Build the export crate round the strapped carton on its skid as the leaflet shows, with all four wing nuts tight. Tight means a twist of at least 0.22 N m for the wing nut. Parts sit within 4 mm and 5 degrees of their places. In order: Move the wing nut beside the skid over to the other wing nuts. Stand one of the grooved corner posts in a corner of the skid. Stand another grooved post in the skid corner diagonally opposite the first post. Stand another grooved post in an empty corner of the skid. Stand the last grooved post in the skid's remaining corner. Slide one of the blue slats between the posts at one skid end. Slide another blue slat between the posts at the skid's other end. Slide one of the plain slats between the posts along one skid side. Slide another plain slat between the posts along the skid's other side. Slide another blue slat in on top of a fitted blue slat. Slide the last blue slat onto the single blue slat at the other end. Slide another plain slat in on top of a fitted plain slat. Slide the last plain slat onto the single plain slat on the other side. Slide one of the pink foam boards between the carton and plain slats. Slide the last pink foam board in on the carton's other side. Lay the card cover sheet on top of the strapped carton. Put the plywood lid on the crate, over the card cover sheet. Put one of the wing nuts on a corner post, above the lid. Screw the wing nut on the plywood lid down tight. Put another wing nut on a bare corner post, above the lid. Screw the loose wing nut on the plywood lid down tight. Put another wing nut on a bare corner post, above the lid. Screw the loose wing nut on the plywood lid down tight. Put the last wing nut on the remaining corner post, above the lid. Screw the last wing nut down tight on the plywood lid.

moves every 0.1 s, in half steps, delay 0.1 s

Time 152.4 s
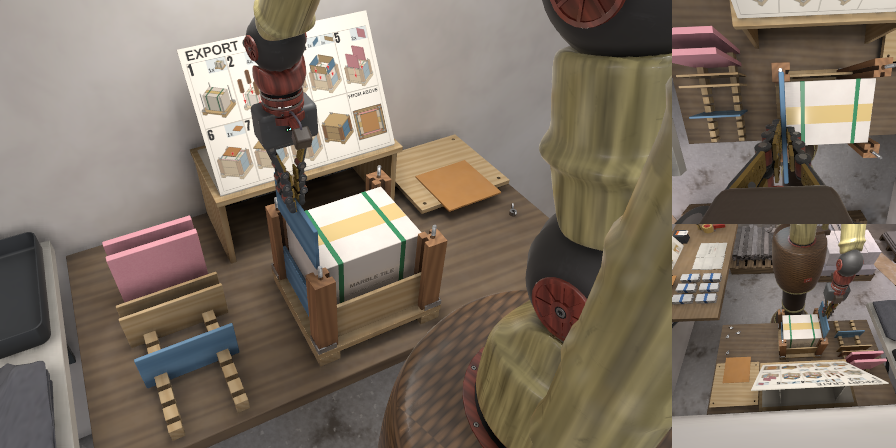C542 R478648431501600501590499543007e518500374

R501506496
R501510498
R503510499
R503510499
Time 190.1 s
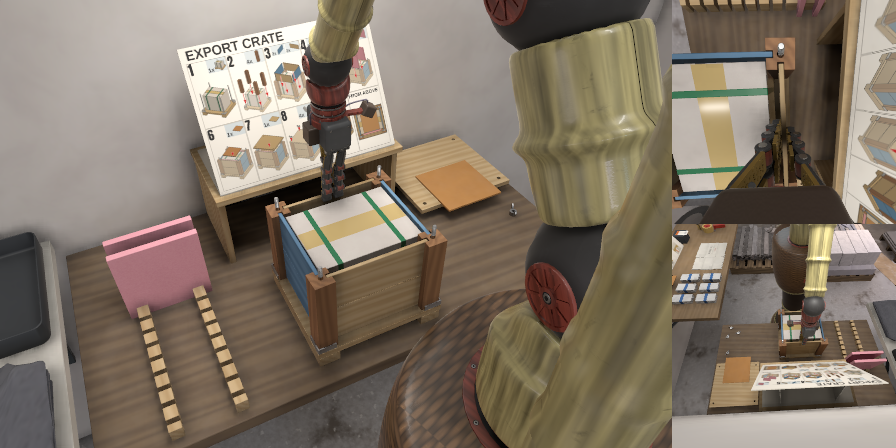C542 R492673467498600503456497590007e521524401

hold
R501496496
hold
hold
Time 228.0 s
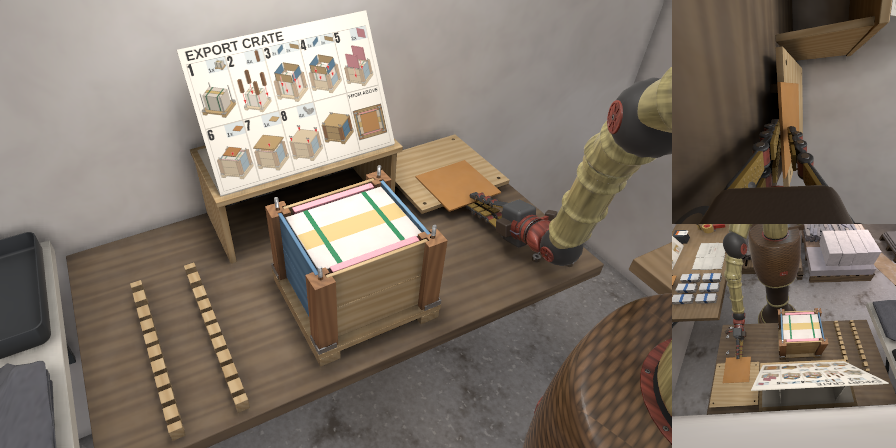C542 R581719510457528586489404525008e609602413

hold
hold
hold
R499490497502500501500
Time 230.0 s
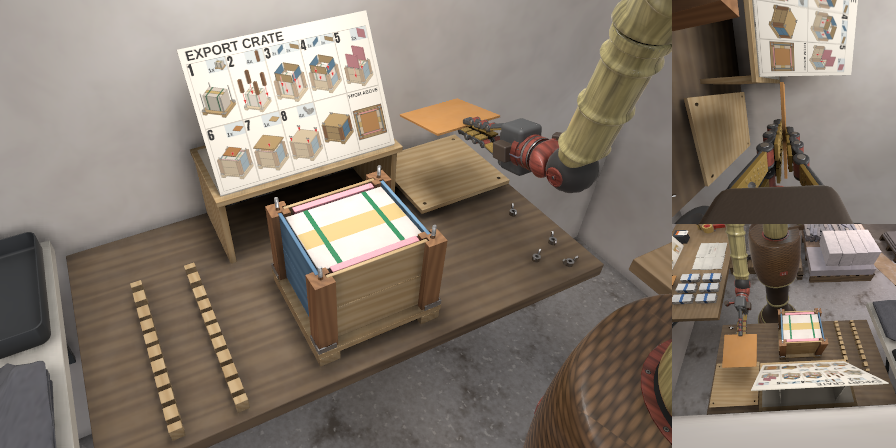C542 R564655493458525587490403523004e597541399

R402458392484498492500
R402458392486498493500
R402458392485498495500
R402458392483498494500
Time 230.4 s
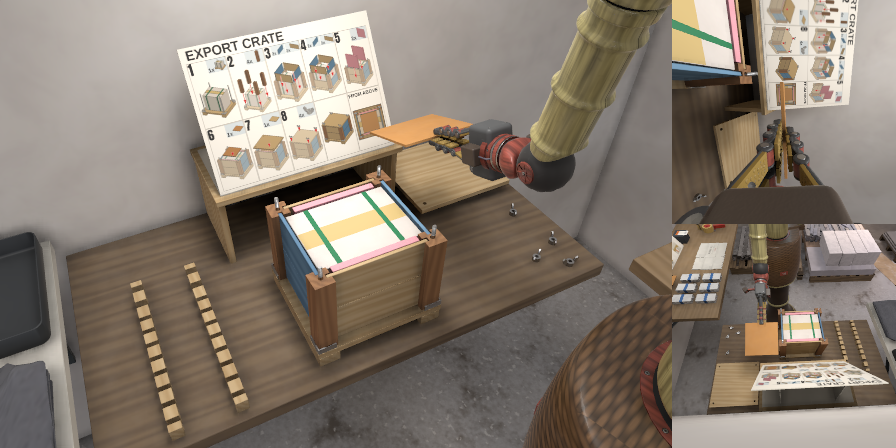C542 R543646469460538583484408534004e581520380

R402456392484498492500
R402458392484498492500
R406462393484498492500
R413474402485498495500e458454437
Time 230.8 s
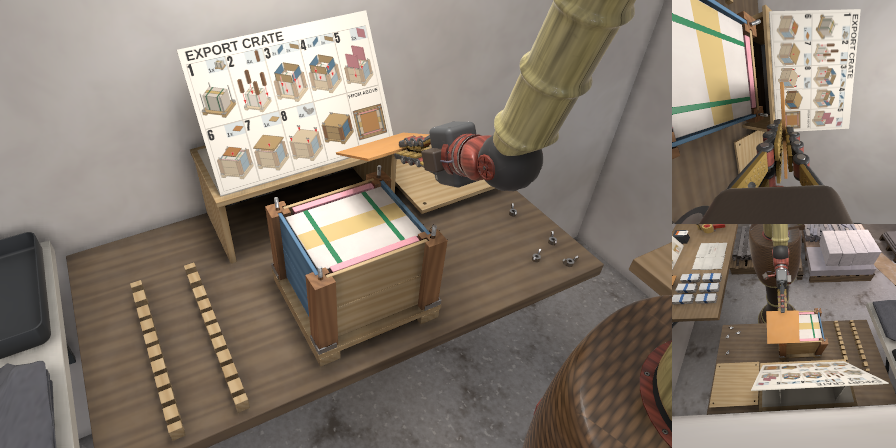C542 R524639448462549578479413544004e572507362

R423492412487498495500
R438514430489498496500
R453534446491498497500
R471542467
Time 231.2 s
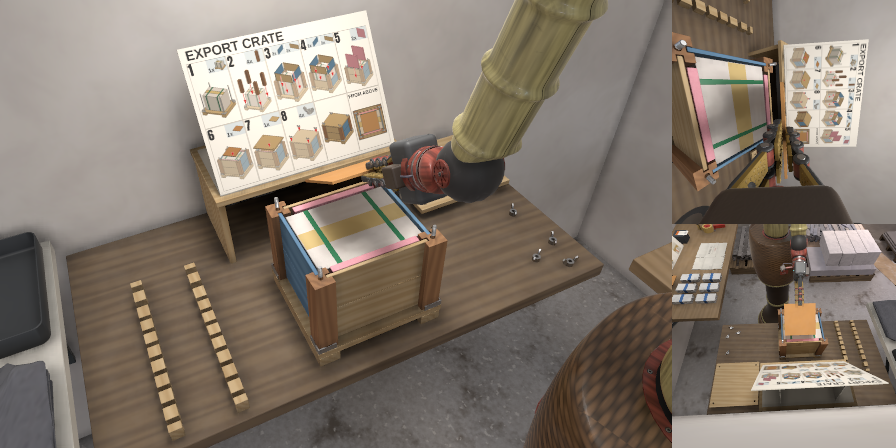C542 R511641433464556574475417551004e563504355

R486546480496500501500
R497538490
R501524496
R503512497
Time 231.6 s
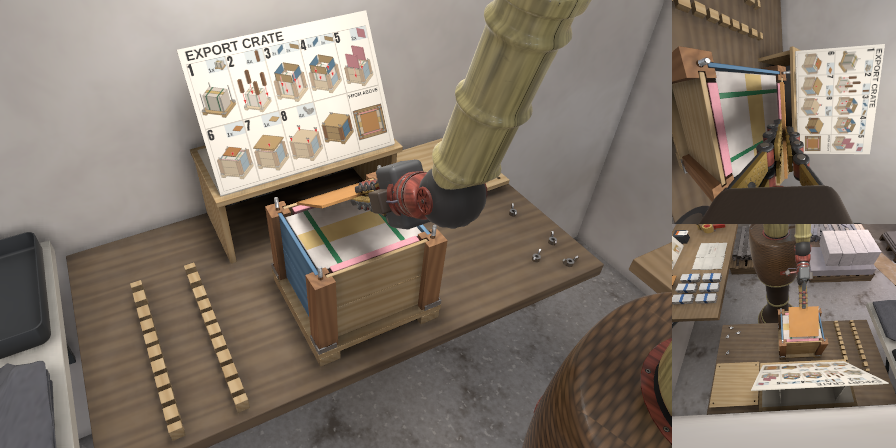C542 R509648430464558573476418552004e559508357

hold
hold
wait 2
R504496501
R505496504
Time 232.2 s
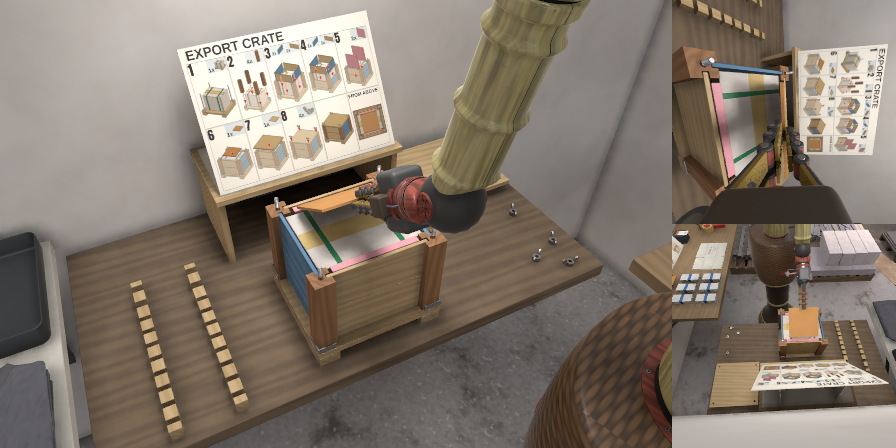C542 R509650430464558573476418552004e558510358

R505496504
hold
hold
R504500499
R504504499
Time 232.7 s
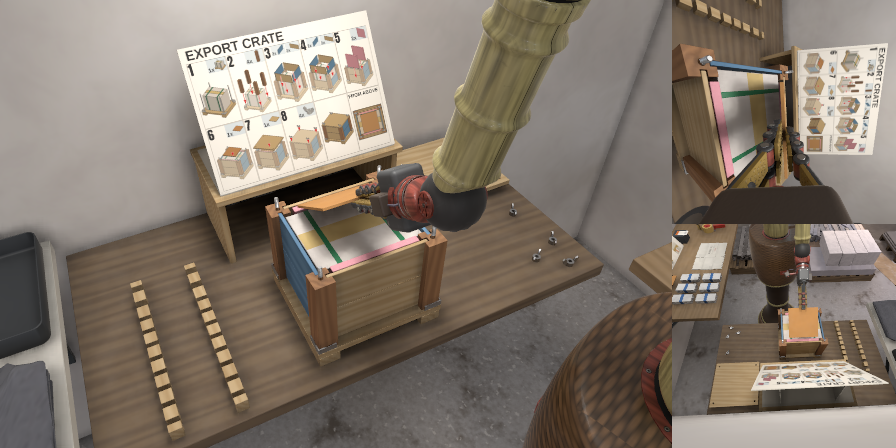C542 R509649431464558573476418552004e558510358

R504510499501498498500
R504512501
R506512500
R506506500498500499516
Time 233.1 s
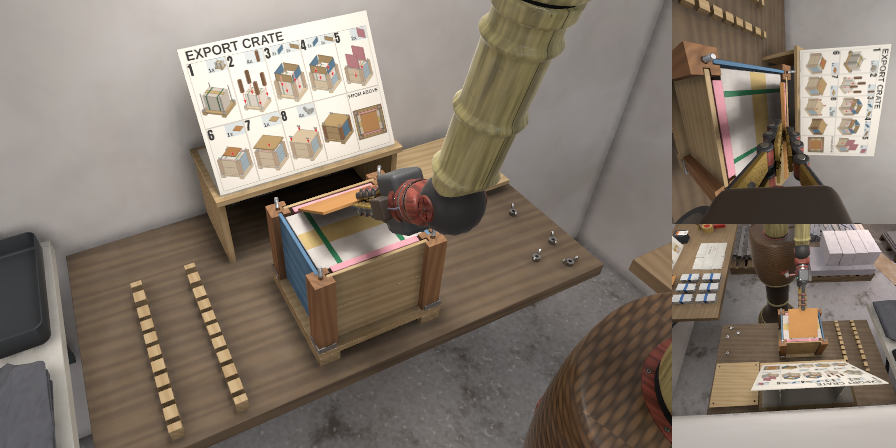C542 R509652431464558573474419552004e557512360

R504502499
hold
hold
hold
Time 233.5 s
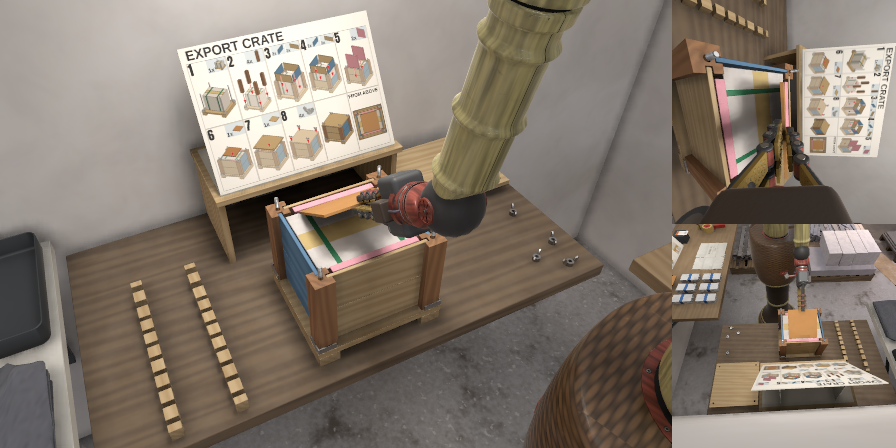C542 R509653431464559573474419553004e557512360

hold
hold
hold
hold
hold
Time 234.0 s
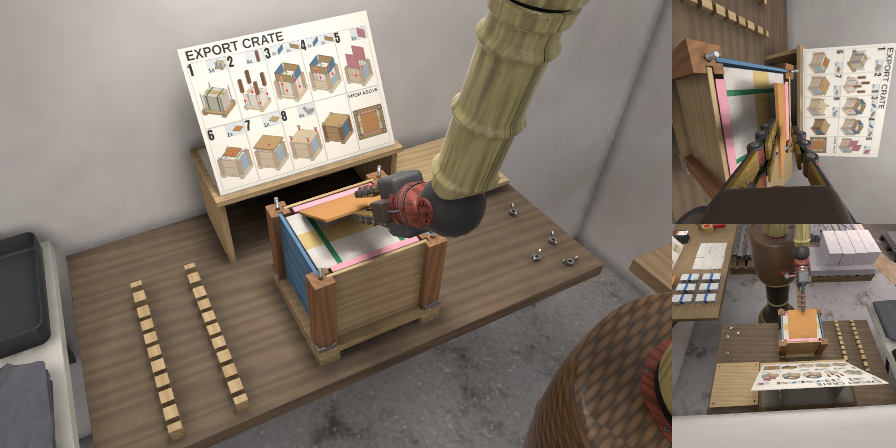C542 R509653431464559573474419553022e557512360

R505502498
R507508492
R509518486
R510526482
R513536481
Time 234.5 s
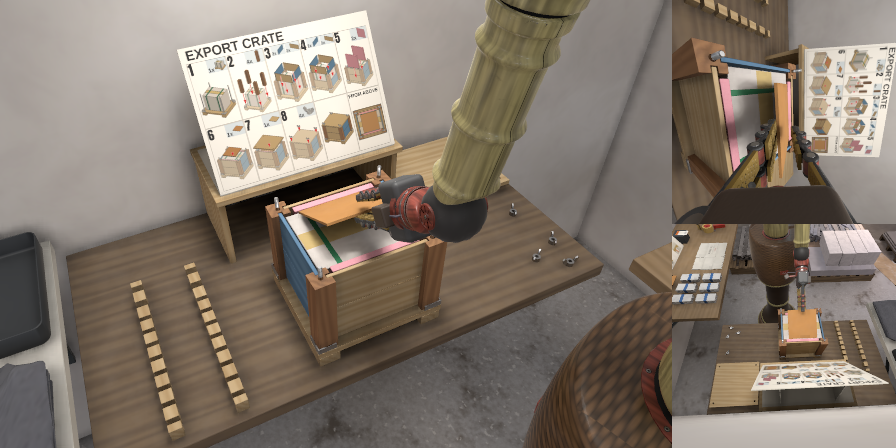C542 R510656429464559573474419553022e555515361

R513538481
R510540482
R510536484
R510528484
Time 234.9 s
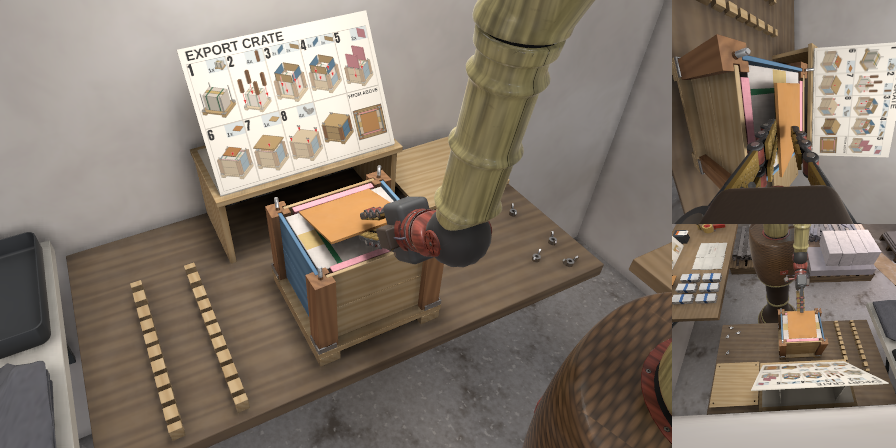C542 R512663426464559573474419553022e552519362

R512514483499500502503
R514494477
R517480470
R516476472
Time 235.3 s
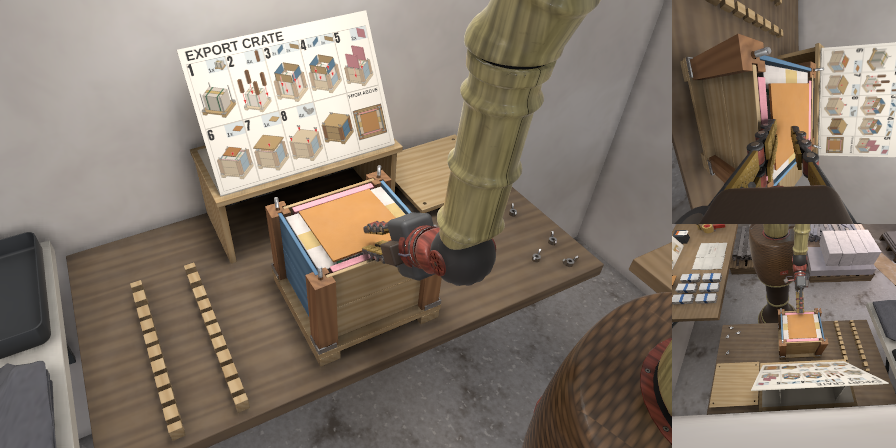C542 R514666422464559572475419553024e552521361

R514480477
R508488490
hold
R502498501
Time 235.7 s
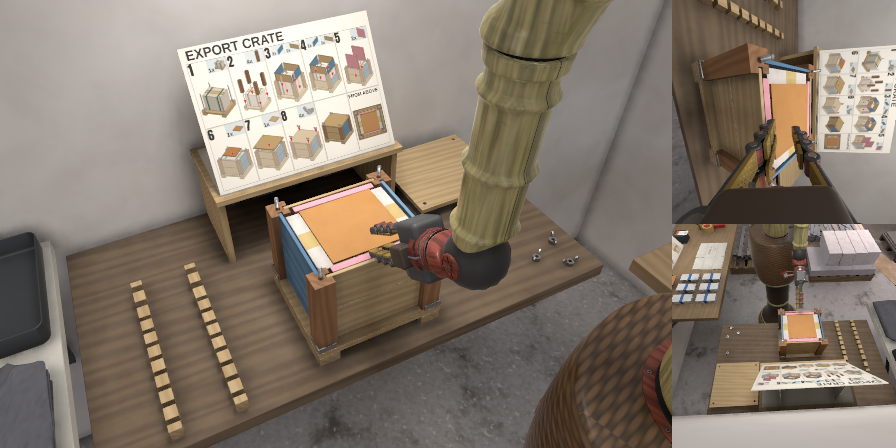C542 R516663418464559572474419553025e552519359

hold
hold
hold
hold
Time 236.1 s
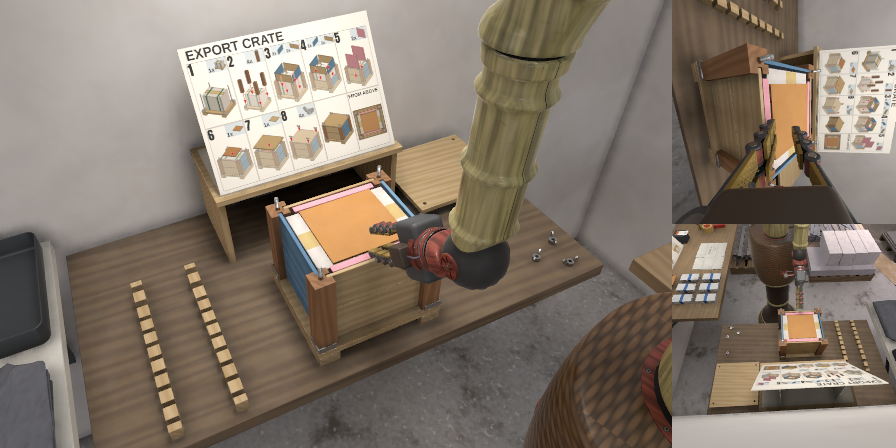C542 R516663418464559572474419553025e552519359

hold
R503498499
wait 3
R508492496
R513486494502500501500
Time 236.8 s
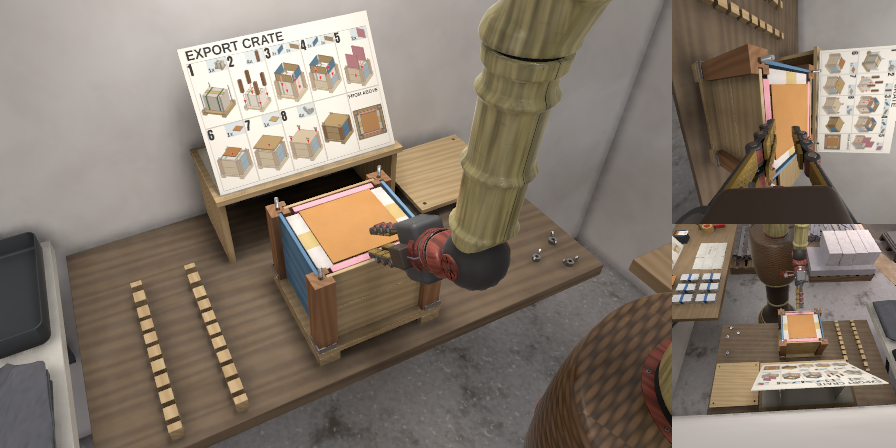C542 R516663418464559572474419553025e553519359

R523482502
R535480514504500501500
R549476536
R562476553506500502500
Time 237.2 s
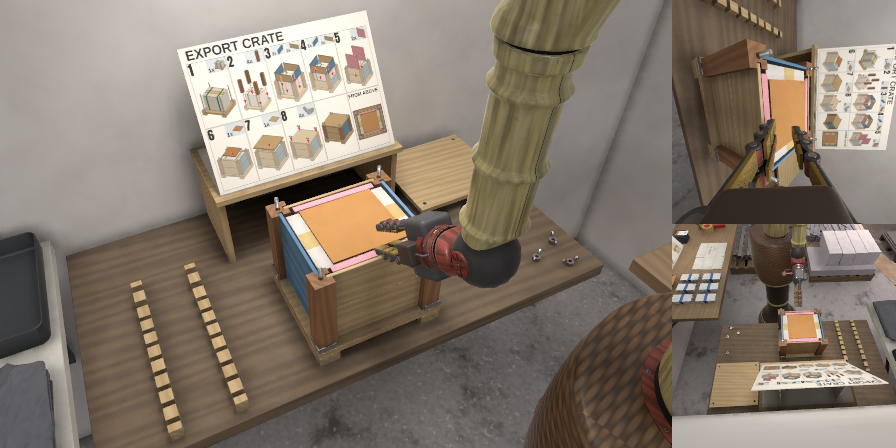C542 R519661418463558573475418552025e555517359

R573478576507500505500
R579480595509502505500
R583482609511502506500
R582488611511502504500
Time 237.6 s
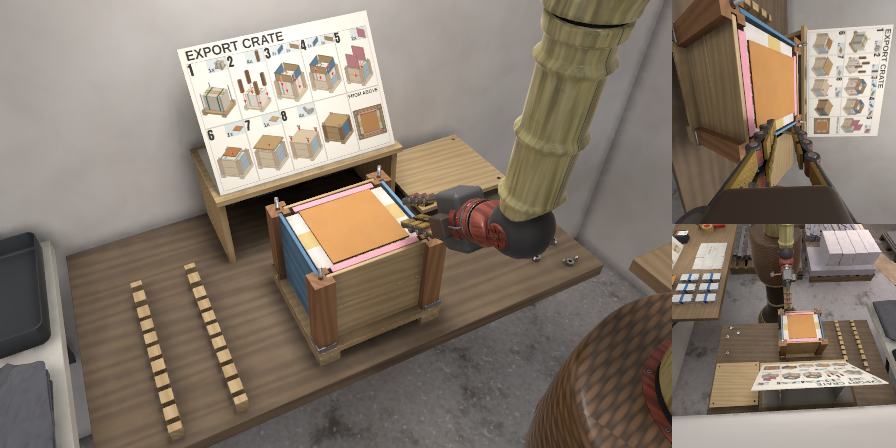C542 R532657432462554575477416548025e568516368

R581502609511500504500
R577516603509500503500
R573536595509502503500
R568552589511502504500
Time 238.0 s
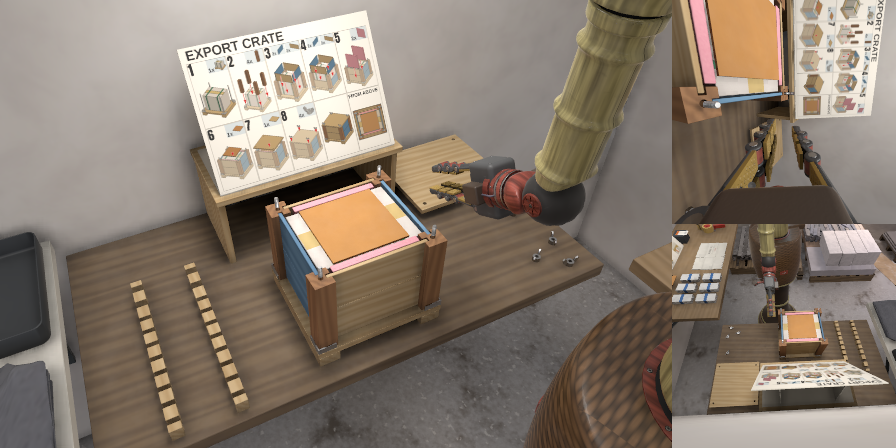C542 R550658457460546579480411542025e585525384

R562576583511502504500
R558590577511502506500
R555600572509502505500
R554602570509502503500
